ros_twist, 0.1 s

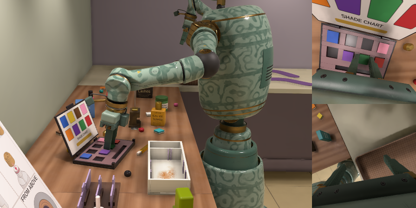R 409 -280 239, 25 9 -96, 34 -94 0, 110. L 186 737 25, 17 4 -98, 24 -97 0, 28. Base. Camera -485 1662 499, 46 -84 -28, -88 -48 2

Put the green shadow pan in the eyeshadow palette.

right_twist: {linear: {x: 0.000, y: 0.000, z: 0.000}, angular: {x: 0.00, y: 0.00, z: 0.00}}
right_gripper: {position: 0.110}
left_twist: {linear: {x: -0.006, y: 0.003, z: 0.004}, angular: {x: 0.00, y: 0.00, z: 0.00}}
left_gripper: {position: 0.043}
cmd_vel: {linear: {x: 0.000, y: 0.000}, angular: {z: 0.00}}
